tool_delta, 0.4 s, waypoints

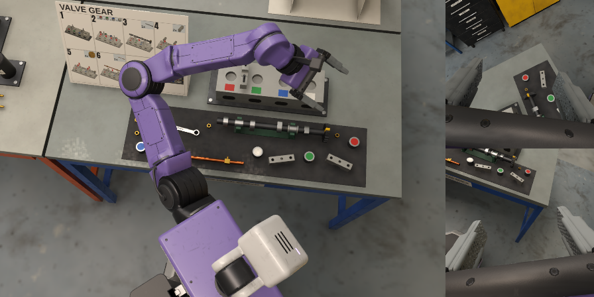R 397 1065 -40, -1 56 83, 91 -35 24, 94. L 260 989 476, 77 60 -21, -53 41 -74, 94. Base. Camera 1448, 0 95 31, 100 0 0

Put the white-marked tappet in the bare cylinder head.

R502496497500500500500 L502504495500500500500 B535500501
